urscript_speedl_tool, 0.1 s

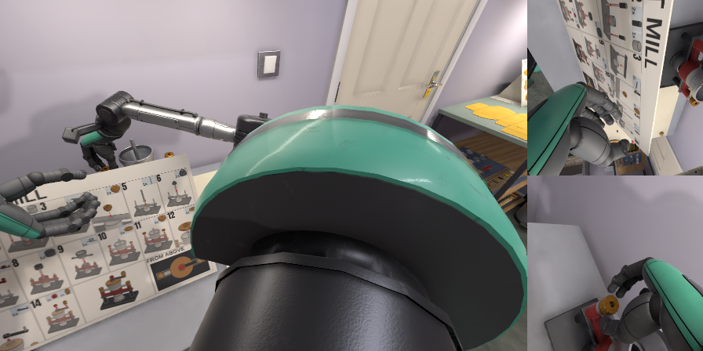R -421 412 527, -3 100 0, -92 -3 39, 35, tips 15 22 124, 24 72 125, 6 72 125, -10 41 65, -21 39 60. L -301 282 303, 53 17 83, 4 -98 18, 30, tips 15 -24 124, 21 -69 126, 4 -69 125, -12 -70 122, -28 -72 109. Base. Head -73 38. Camera 565, 3 62 78, 100 -4 0

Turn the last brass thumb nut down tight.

speedl(in_tool([0.001, 0.001, -0.007, 0.00, 0.00, -0.28]), a=5) # right
rq_move(160) # right
set_thumb([0.000, 0.000, 0.000]) # right
set_index([0.000, 0.000, 0.000]) # right
set_middle([0.000, 0.000, 0.000]) # right
set_ring([0.000, 0.000, 0.000]) # right
set_little([0.000, 0.000, 0.000]) # right
speedl(in_tool([0.000, 0.000, 0.000, 0.00, 0.00, 0.00]), a=5) # left
rq_move(176) # left
set_thumb([0.000, 0.000, 0.000]) # left
set_index([0.000, 0.000, 0.000]) # left
set_middle([0.000, 0.000, 0.000]) # left
set_ring([0.000, 0.000, 0.000]) # left
set_little([0.000, 0.000, 0.000]) # left
set_base([0.000, 0.000, 0.00])
set_head([0.00, 0.00])
